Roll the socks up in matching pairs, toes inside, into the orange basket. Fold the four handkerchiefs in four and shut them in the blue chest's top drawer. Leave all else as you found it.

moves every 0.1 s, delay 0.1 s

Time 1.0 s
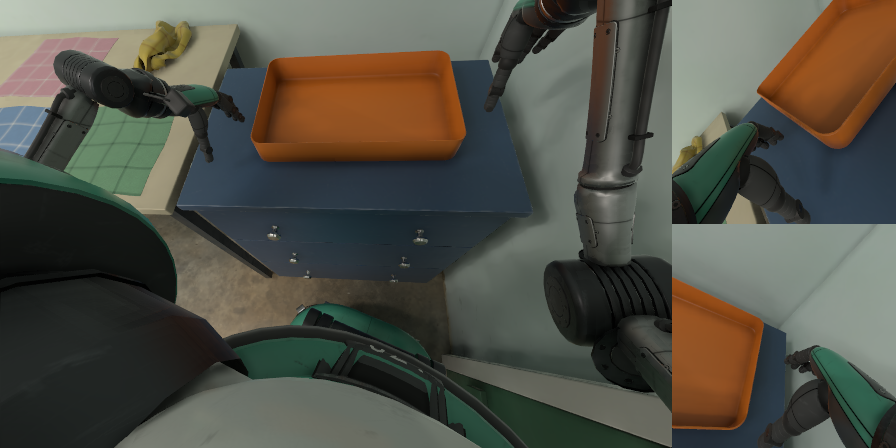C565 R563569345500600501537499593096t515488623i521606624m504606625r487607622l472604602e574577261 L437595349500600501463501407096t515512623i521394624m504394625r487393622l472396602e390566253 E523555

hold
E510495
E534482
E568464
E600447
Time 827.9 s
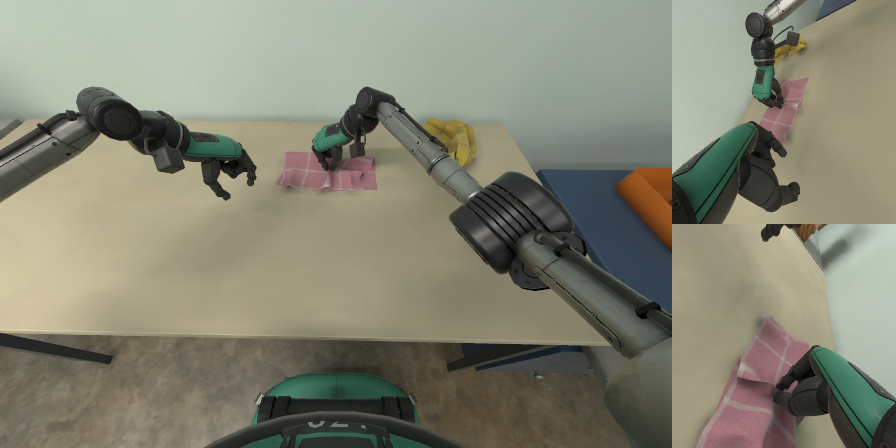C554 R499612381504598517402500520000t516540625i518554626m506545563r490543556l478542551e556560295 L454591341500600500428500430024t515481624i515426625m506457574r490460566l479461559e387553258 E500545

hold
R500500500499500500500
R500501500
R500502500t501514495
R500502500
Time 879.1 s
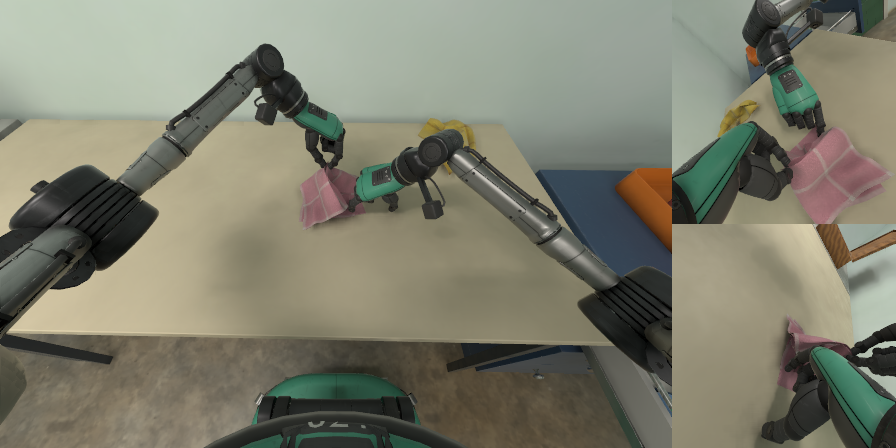C554 R525613345508596525400508502054t515500624i514593625m507543574r490540566l479539560e598576272 L499594363501600500400501501000t514460622i517445623m507455563r490457556l478458551e435557295 E500545

R503502497i501502500 L500504500
R506501495 L500508500
R508501494 L500511500
R508501494i502499500 L500510500
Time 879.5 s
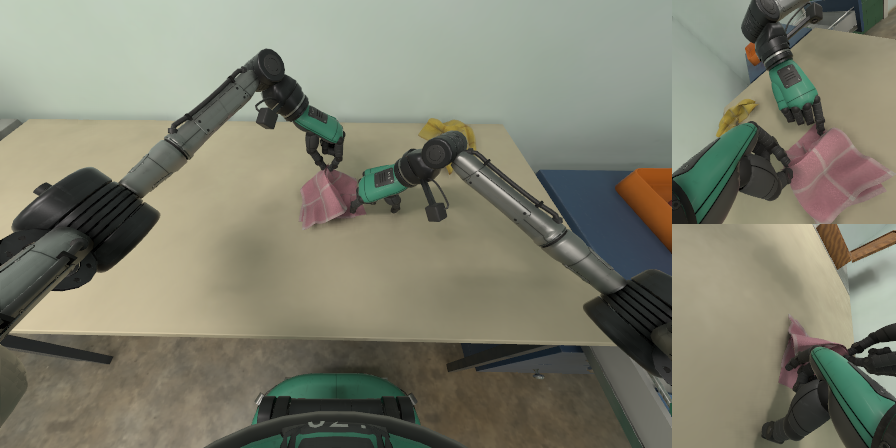C554 R527613343508596525400508502055t515500624i514596625m507543574r490540566l479539560e599576271 L499596363501600500400501501000t514460622i517445623m507455563r490457556l478458551e435558294 E500545

R508501493 L500510500
R509501493i501498500 L501510500
R509501494i501497501 L501510500
R509501494 L500510500
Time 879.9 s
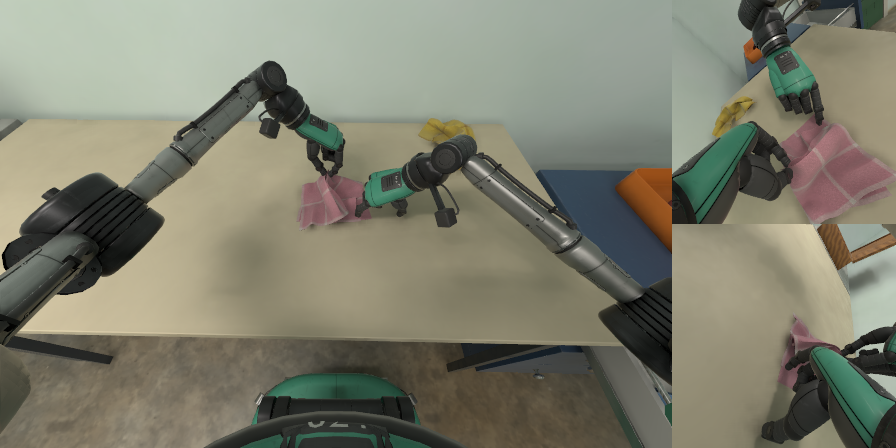C554 R530613341508596525400508502055t515500624i515596625m507543574r490540566l479539560e603575268 L500601363501600500400501501000t514460622i517445623m507455563r490457556l478458551e436560294 E500545

R508501494i501497501 L499510500
R508501493i501496500 L499511500
R508501493 L500511500
R509501494 L500510500
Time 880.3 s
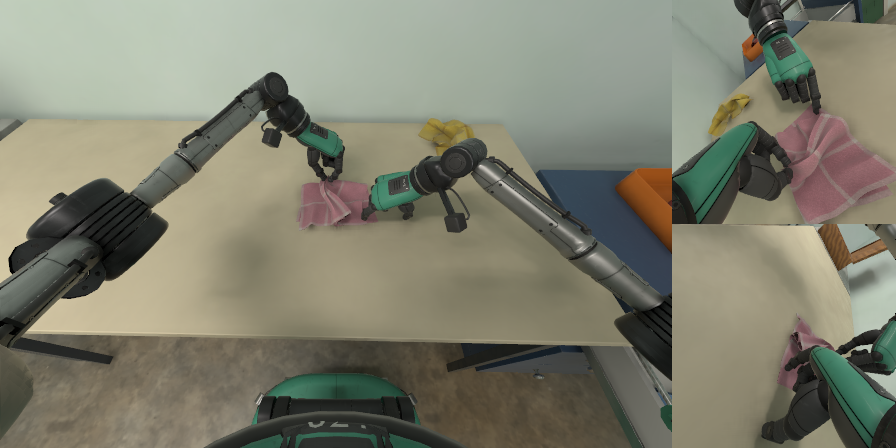C554 R533613338508596525400508502054t515500624i515594625m507543574r490540566l479539560e606575266 L500605363501600500400501501000t514460622i517445623m507455563r490457556l478458551e436561293 E500545

R509501494i501498501 L500510500
R509500494 L500510500
R509500493i501498501 L500510499
R508501494 L500509499
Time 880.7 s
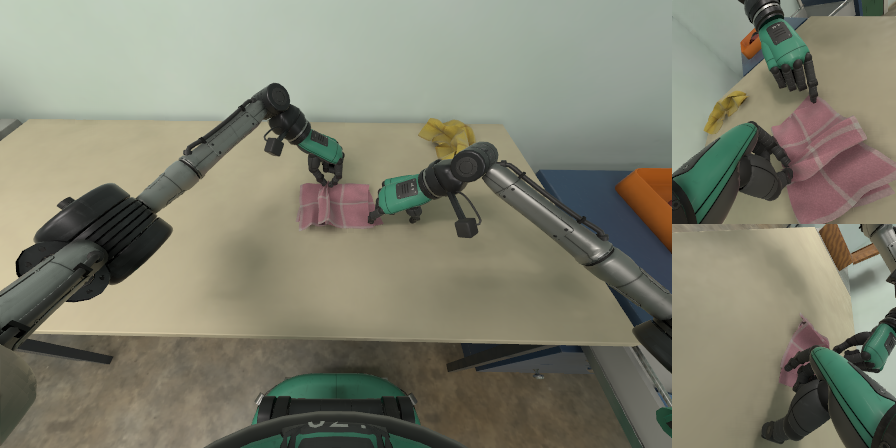C554 R536613336509596525400508502054t515500624i516593626m507543574r490540566l479539560e609574263 L500610363501600500400501501000t514460622i517445623m507455563r490457556l478458551e437563293 E500545

R505501496 L500506500
Ri500499500
hold
L500500500
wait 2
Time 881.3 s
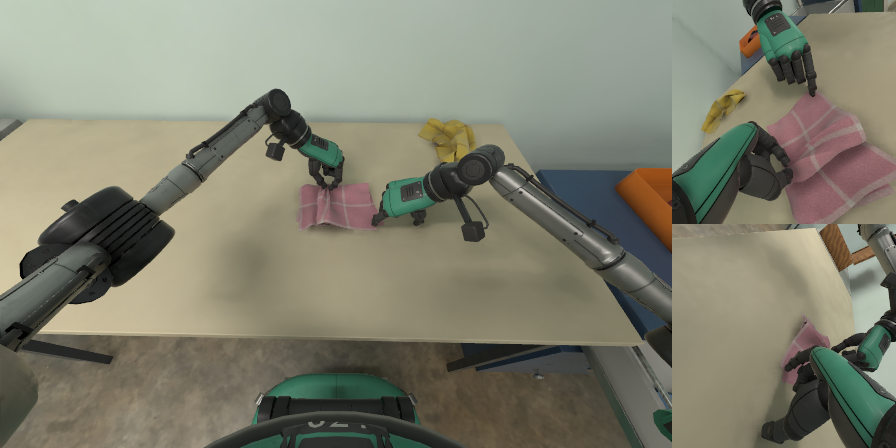C554 R538613335509596525400508502054t515500624i515594625m507543574r490540566l479539560e611573261 L500612363501600500400501501000t514460622i517445623m507455563r490457556l478458551e437564293 E500545

Lt503485494i501514494m500500502r500500501l501501501
Lt502499499i499501499m500500504r500501504l501502503
Lt502512502i499489502m500500506r500502508l501502507
Lt502515502i499486502m499501509r500501505l500501504
Lt501515502i499486502
Lt500508501i499494501m500501504r500500502l500500502
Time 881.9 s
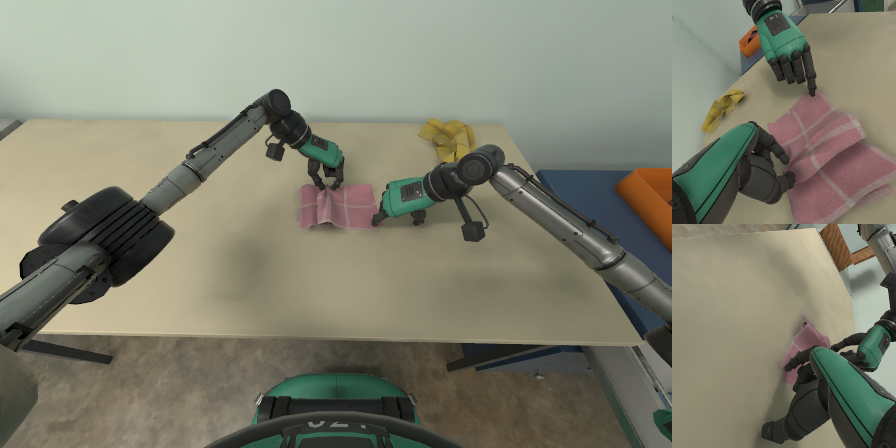C554 R538613334509597525400508502054t515500624i515594625m507543574r490540566l479539560e611573261 L499612363501600500400501501008t515469624i516436625m506456570r490459562l479460556e437564292 E500545

Lt500502500m500500502
Li500501500
L500499500r500500502l500500501
hold
Ri501499500 Lr500501501l500500501
L500499500
